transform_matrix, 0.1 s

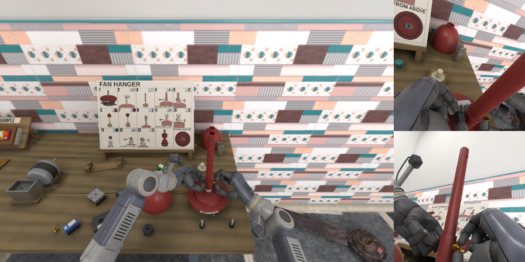R 533 -60 852, 41 85 -33, 48 10 87, 1, tips 18 35 107, 19 59 108, 7 44 74, -10 40 66, -22 39 59. L 525 -27 847, -11 -81 -57, -98 0 20, 5, tips 19 -32 107, 18 -60 108, 6 -45 63, -10 -43 56, -22 -41 51. Base. Head 0 36. Camera 121 0 1378, 81 0 -59, 0 -100 0
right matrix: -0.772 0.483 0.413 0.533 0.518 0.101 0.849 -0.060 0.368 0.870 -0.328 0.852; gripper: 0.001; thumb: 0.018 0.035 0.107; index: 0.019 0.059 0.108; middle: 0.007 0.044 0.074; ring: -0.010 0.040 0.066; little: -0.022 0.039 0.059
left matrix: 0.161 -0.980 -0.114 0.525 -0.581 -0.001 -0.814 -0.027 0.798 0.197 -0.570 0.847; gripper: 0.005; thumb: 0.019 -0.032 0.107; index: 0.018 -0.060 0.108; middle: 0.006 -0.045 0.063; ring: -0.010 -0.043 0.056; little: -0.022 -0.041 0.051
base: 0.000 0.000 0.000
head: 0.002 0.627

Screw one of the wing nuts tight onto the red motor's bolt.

right matrix: -0.655 0.675 0.339 0.531 0.530 0.091 0.843 -0.058 0.538 0.732 -0.418 0.849; gripper: 0.000; thumb: 0.019 0.038 0.104; index: 0.020 0.053 0.105; middle: 0.007 0.044 0.072; ring: -0.010 0.040 0.064; little: -0.021 0.039 0.058
left matrix: 0.049 -0.998 -0.034 0.526 -0.581 -0.001 -0.814 -0.028 0.812 0.060 -0.580 0.847; gripper: 0.000; thumb: 0.021 -0.044 0.101; index: 0.021 -0.047 0.100; ring: -0.010 -0.043 0.055; little: -0.021 -0.041 0.051
